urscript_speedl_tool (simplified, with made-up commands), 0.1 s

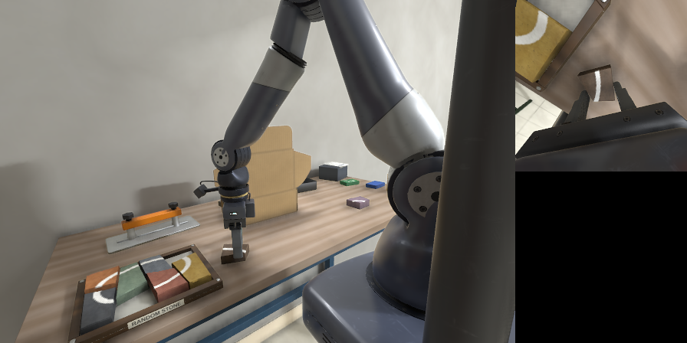R -62 294 515, 0 100 0, -5 0 100, 48. Base. Camera 322, -1 21 98, 100 5 0

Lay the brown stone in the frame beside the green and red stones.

speedl(in_tool([0.004, 0.001, -0.040, 0.00, 0.00, 0.00]), a=5)
rq_move(168)
set_base([0.000, 0.000, 0.00])
